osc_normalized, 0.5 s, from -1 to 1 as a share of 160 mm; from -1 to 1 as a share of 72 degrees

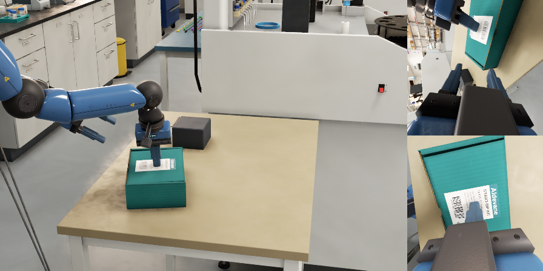R 532 54 89, 5 26 -96, 100 0 5, 0. L 386 136 157, 85 1 -53, -53 0 -85, 56. Base. Camera 590 -1428 746, 5 93 -37, 100 -6 -1

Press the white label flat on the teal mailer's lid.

[-0.098, -0.002, 0.107, 0.000, 0.000, 0.000, 1.00, 0.000, 0.000, 0.000, 0.000, 0.000, 0.000, -0.20, 0.000, 0.000, 0.000]
